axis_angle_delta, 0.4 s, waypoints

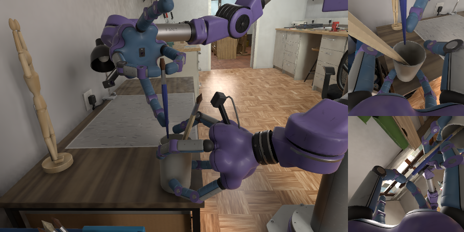R 766 -212 275, 20 95 -24, -98 21 2, 7, tips 0 -13 162, 116 0 177, 0 13 162, -116 0 177. L 754 -203 74, 34 -86 -37, -56 -50 66, 105, tips 0 73 179, 51 0 178, 2 -51 178, -55 2 179. Camera 1024 119 361, -59 -71 -39, -75 66 -6

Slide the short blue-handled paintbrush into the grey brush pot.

right position: -0.2 -0.9 -3.5; rotation: -0.99 0.14 0.02 4.1; gripper: 0.0; thumb: 0.0 0.4 -0.3; index: 0.0 0.0 -0.1; middle: 0.0 -0.7 -0.5; ring: -0.1 0.0 -0.1
left position: 0.0 0.0 0.0; gripper: 10.2; thumb: 0.0 0.0 0.0; index: -0.2 0.0 -0.1; middle: -0.2 0.3 -0.1; ring: 0.6 -0.2 -0.1
